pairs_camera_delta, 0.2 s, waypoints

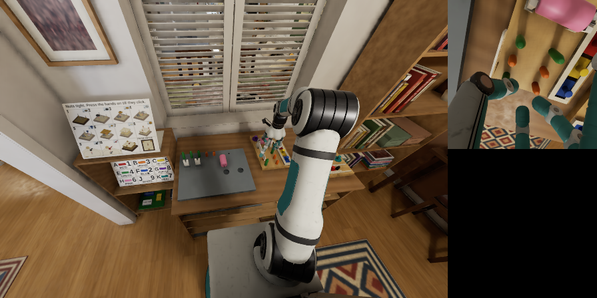R 283 -21 889, 2 67 74, 91 29 -29, 25, tips 0 -21 146, 113 -37 129, 12 17 146, -12 17 146, -113 -37 129. Base. Head -8 48. Camera 809, 2 -66 -75

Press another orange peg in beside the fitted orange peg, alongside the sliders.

position x=-60 y=-8 z=+6 rotation rx=+0.4 ry=+1.5 rz=+2.4 grip=+1 thumb thumb_x=+0 thumb_y=-1 thumb_z=+0 index index_x=+0 index_y=+0 index_z=+0 middle middle_x=+0 middle_y=+1 middle_z=+0 ring ring_x=+0 ring_y=+1 ring_z=+0 little little_x=+0 little_y=+0 little_z=+0 | base forward=+0 left=+0 turn_left=+0.0
